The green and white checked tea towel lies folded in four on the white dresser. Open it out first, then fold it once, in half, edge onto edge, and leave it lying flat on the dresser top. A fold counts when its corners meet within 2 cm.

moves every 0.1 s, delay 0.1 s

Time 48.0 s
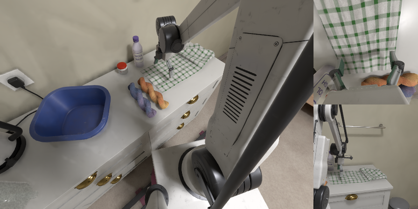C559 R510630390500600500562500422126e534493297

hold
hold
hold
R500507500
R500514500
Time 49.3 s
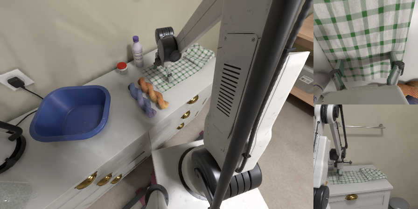C559 R508641390500600500562500422126e532497305

R500502500
hold
R501502501
R508502506
R516502513
R528502522
R538502530
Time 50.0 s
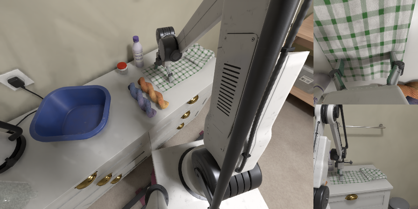C559 R510641391500600500562500422126e532498306

R545502535
R549502538
R551502539
R552502540
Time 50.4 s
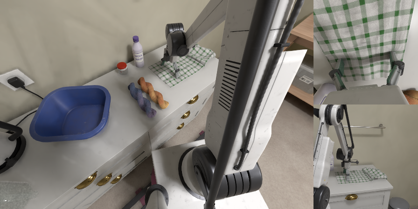C559 R522641401499600500562500422126e537500311

R552502540
R551502540
R551502540
R552502540
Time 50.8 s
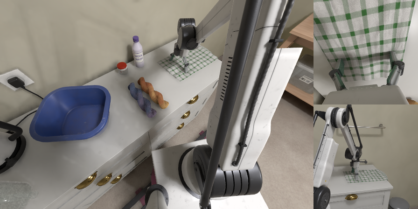C559 R538641413499600499562500422126e543504318

R552502540
R552502539
R550502539
R548502536
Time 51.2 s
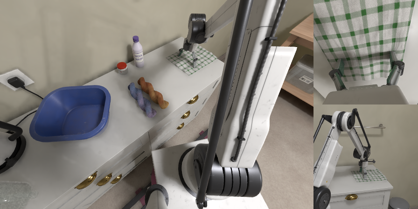C559 R553641425499600499562500422126e549509325

R541502531
R532502524
R521502516
R510502508
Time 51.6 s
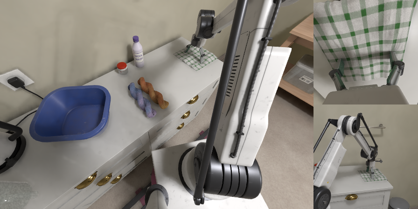C559 R567641435499600499562500422126e554514330

R496502497
R483502487
R468502475
R456502467
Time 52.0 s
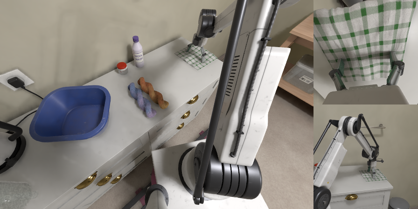C559 R567641435500600500562500422126e555514331

R448502461
R444502458
R443502457
R443502457
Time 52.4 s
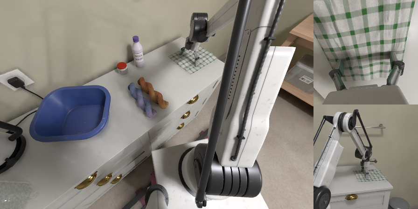C559 R553641425500600500562500422126e548508324

R443502457
R443502456
R442502456
R443502456
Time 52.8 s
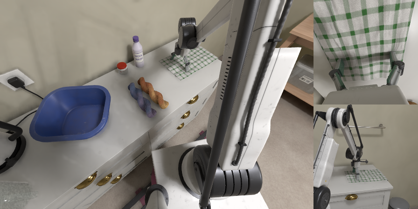C559 R535641412500600500562500422126e541503317

R443502457
R446502459
R453502464
R463502472
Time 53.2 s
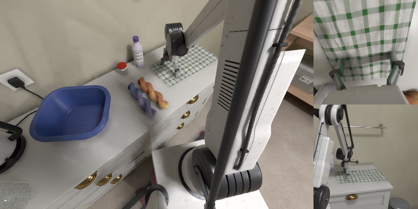C559 R518641399501600500562500422126e535499309

R477502482
R487502490
hold
hold
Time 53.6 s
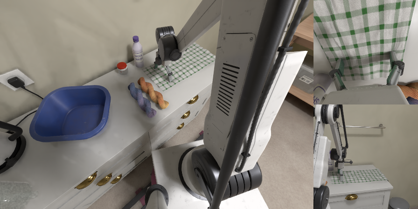C559 R509641392500600500562500422126e532498306

hold
hold
hold
hold
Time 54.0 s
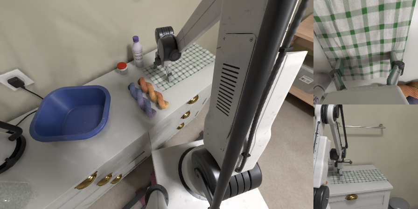C559 R508641391500600500562500422126e532498306

hold
R499492500
R500481501500501500491
R504473508500508500500
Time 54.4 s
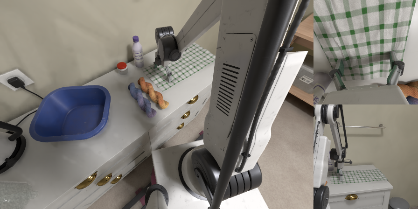C559 R508641391500600500562500422126e532497305

R510471517500516500483
R516479528500525500500
R521488536500532500483
R524495540500536500500
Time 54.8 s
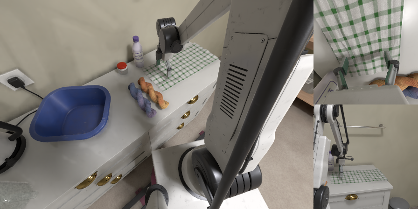C559 R511633395500600500551500414106e534496302

R524498542500538500481
R525499542500539500500
R525500543501539500481
R525500543501539499500
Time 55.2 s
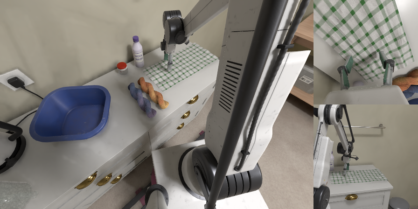C559 R518631408500600499514499401081e536499309

R525500543501539499482
R525500543500539500500
R525500543500540500482
R525500543500540500500
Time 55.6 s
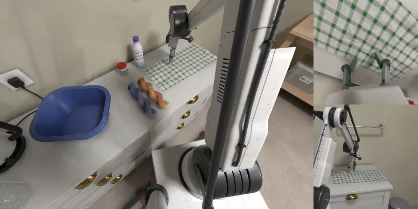C559 R526631421500600500471500404057e538504317

R524500542501539500486
R521501537501535500500
R517503530501530500500
R512509521500520500500
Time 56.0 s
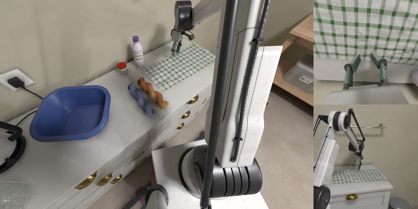C559 R533631434500600500434500425037e541510326

R508514513
R504519507500505500500
R502519503
R501515501
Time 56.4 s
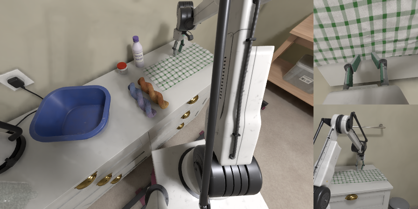C559 R537635440500600500422499437037e542514330

hold
hold
hold
R500501500500500499492
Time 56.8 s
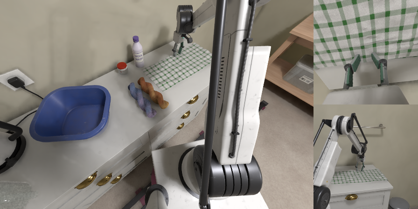C559 R537638440500600500422500438037e542515332

R499501500500500499490
R499501500500500500490
R499501500500500500495
hold
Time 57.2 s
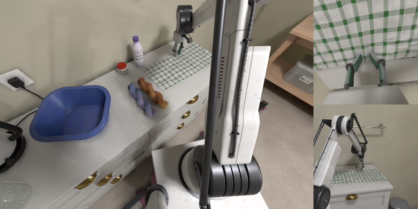C559 R537638440500600500421500438025e542515332

hold
hold
R499501499500499500492
hold
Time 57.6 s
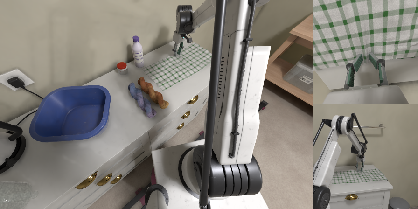C559 R537638440500600500421500438022e542515332

hold
hold
R500501500500500500494
hold
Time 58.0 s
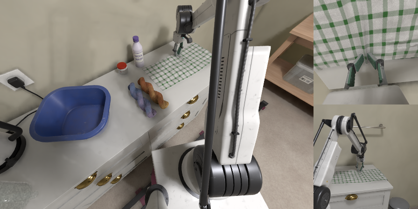C559 R537638440500600500422500438014e542515332

hold
R500500500
R499500500500500500495
hold
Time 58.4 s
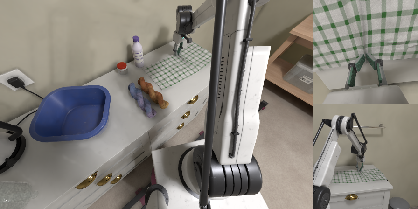C559 R537638440500600500422500438006e542515332

hold
hold
hold
hold
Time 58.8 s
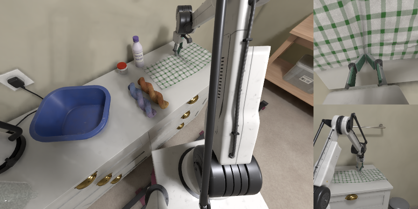C559 R536638440500600500422500438003e542515332

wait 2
R503490495
R507479490
R513463480
R520453472
R526447462
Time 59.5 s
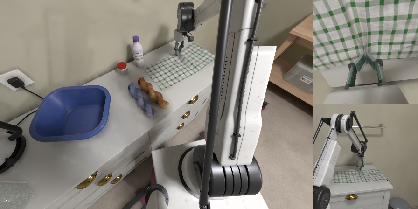C559 R538633438500600500422500438003e542512328

R532447455
R536449450
R538454446
R541461443
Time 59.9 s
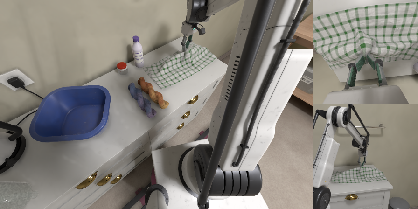C559 R547617425500600501422500438003e546500312

R543469440
R545480437
R546489435
R546498434
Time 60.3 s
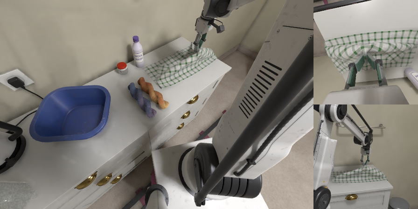C559 R560606407500600501422500438003e549491293

R546505434
R546514435
R545521437
R543527441
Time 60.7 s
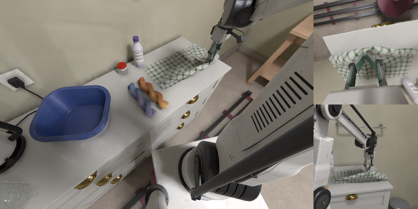C559 R575606386500600501422500438003e550487277

R539530446
R532527456
R524521466
R515513479
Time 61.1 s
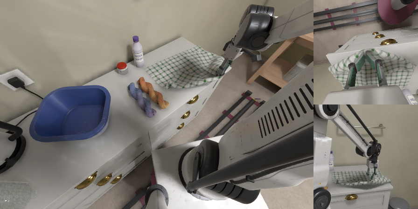C559 R587615368500600501422500438003e551486271

hold
hold
hold
hold
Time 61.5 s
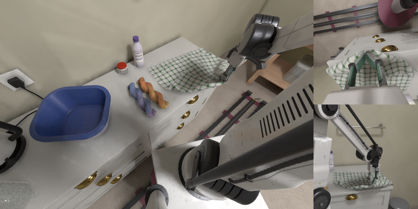C559 R591618363500600500422500438003e552486270

hold
hold
hold
R500500500500500500521
R500499499
